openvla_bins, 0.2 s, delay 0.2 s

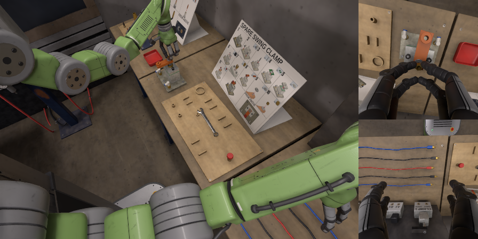R 304 178 494, 13 54 83, -46 -71 54, 126, tips 18 -74 147, 18 74 147, -18 74 147, -18 -74 147. L -41 -319 1020, 14 54 83, -59 -63 50, 7, tips 19 12 146, 18 -11 146, -18 -6 144, -18 6 144. Base. Camera 817, -14 -54 -83

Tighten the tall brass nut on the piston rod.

128 128 128 128 128 128 255 128 128 128 128 128 128 128 128 128 128 128 128 127 134 124 140 176 203 0 127 129 129 128 128 128 128 127 129 128 129 129 128 128 128
